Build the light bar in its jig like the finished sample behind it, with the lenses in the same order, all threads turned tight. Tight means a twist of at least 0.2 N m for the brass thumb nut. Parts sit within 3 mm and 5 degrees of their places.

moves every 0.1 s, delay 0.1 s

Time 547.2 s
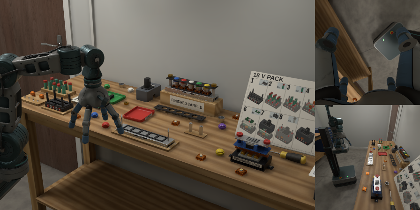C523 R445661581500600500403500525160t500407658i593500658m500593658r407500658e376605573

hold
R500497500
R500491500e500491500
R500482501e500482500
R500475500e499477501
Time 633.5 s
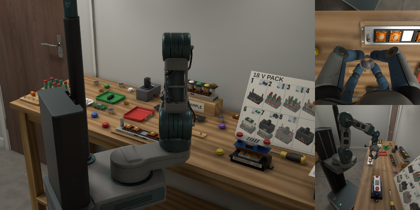C523 R512686648501600500481500598028t500477657i522500657m500523657r475500657e514589583

R468513493
R482515495
R492513497
R498509499
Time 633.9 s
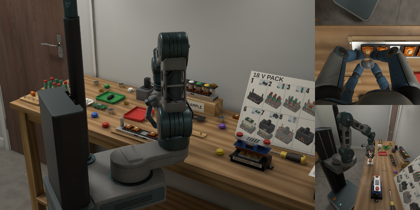C523 R503691646500600500481500598028t500477657i522500657m500523657r475500657e513589585

R500505500
hold
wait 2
R501501500
R501502500
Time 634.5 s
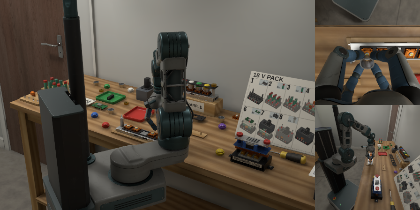C523 R503693646500600500481500598028t500477657i522500657m500523657r475500657e512589586

R501503500
R500504500
R500505500
R500506500
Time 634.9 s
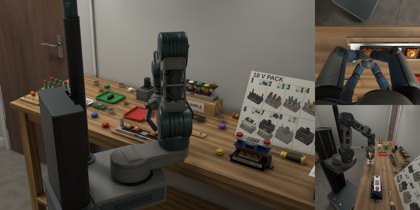C523 R503694646500600500481500598028t500477657i522500657m500523657r475500657e512589587

R500506500
R500505500e502503501
R500505500
R501506499
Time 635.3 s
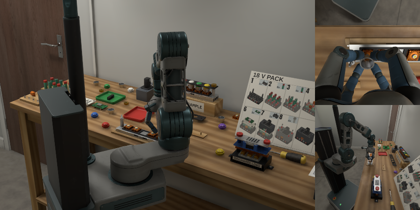C523 R503697646500600500481500598028t500477657i522500657m500523657r475500657e513590588

R500506500t500507497
R500506500
R500504500
R500503500
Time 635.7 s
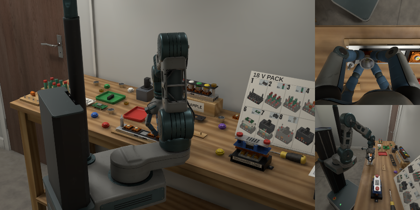C523 R503699646500600500481500598028t500476657i522500657m500523657r475500657e512590590

hold
hold
Rt500504499i493500497m500492497r507500497
R500500500t500501500i499500500m500499500r501500500
